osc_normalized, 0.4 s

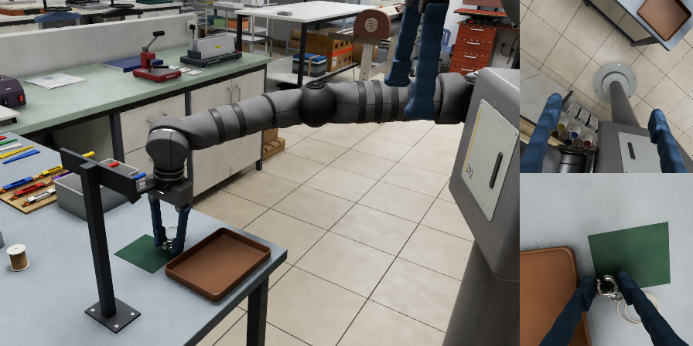R 703 -45 36, 5 1 -100, 91 -42 4, 33. L 293 174 477, 0 0 -100, 5 -100 0, 124. Camera 414 756 631, 10 -89 -44, -99 -13 4

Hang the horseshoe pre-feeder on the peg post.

[-0.016, 0.076, 0.421, 0.426, -0.106, -0.056, 0.59, 0.000, 0.001, 0.000, 0.000, 0.000, 0.000, -1.00]
